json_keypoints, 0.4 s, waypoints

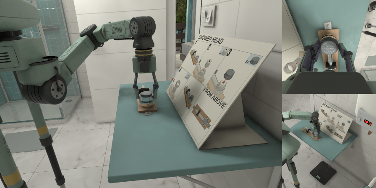R 592 -17 64, 0 0 -100, -98 18 0, 57. Camera 483 -644 327, 13 92 -38, 98 -17 -6
{"arm": {"points": [592.2, -16.6, 184.2, 630.2, -23.6, 64.2, 554.2, -9.7, 64.2]}}

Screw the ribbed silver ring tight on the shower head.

{"arm": {"points": [591.3, -17.3, 184.2, 610.6, -45.0, 64.2, 572.4, 10.4, 64.2]}}
